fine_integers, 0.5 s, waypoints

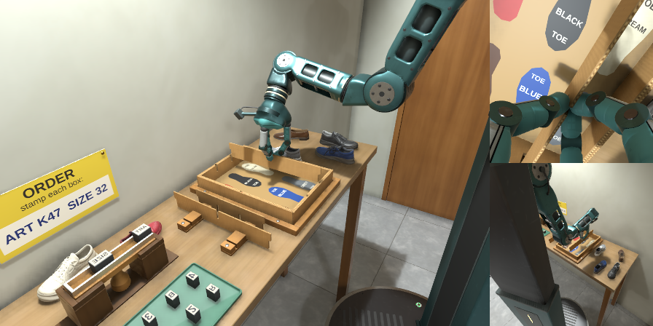R 449 -83 914, 2 2 -100, -40 -92 -3, 0, tips 0 -10 152, 6 4 152, -7 4 152. Base. Camera 312 728 1356, 23 -84 -49, -97 -23 -6
44900,-8288,91419,-30492,6373,-197,39,0,-1036,15230,645,373,15168,-664,383,15172,0,0,0

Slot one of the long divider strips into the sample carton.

44935,-8367,88663,-30461,6365,-323,0,0,561,14422,-355,-728,14468,337,-817,14371,-3,0,-3
